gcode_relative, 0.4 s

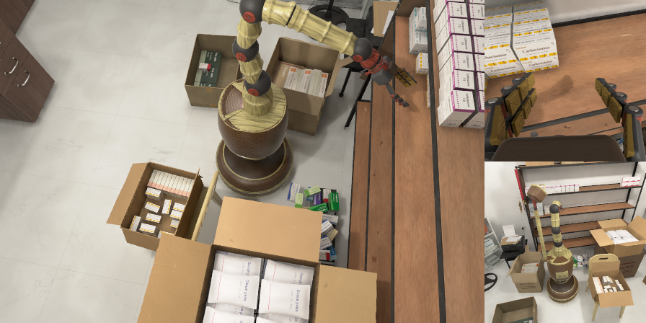R 645 -114 1165, 80 -14 -58, -18 -98 0, 92. Base. Camera 212 -1007 2323, -12 39 -91, 98 18 -5

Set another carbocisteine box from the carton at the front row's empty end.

G91 G1 X-19.6 Y-126.1 Z-4.3 A-0.2 B-0.9 C-11.2 S91.6
